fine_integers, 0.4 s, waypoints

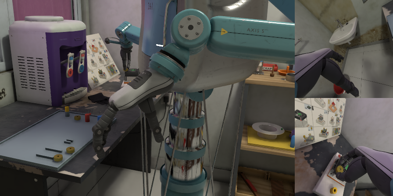R -15 -617 849, 0 0 -100, -54 -84 0, 29, tips 15 25 124, 24 69 126, 6 69 125. L 350 340 921, 0 0 -100, -100 0 0, 96, tips 15 12 123, 21 -106 124, 4 -106 125. Base. Camera 533 788 1163, -41 -86 -31, -90 43 2
-1467,-61696,84947,30106,-8851,23,2908,1510,2478,12423,2397,6867,12555,610,6904,12543,35026,34006,92130,-22213,22215,0,9600,1518,1196,12310,2121,-10563,12425,411,-10617,12530,0,0,0

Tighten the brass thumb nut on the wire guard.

9605,-59464,87270,31296,-2392,-110,3037,1465,2420,12424,2396,6931,12554,607,7001,12573,35028,34004,92127,-22213,22215,1,9600,1518,1195,12311,2121,-10562,12426,411,-10615,12531,-15,12,-1
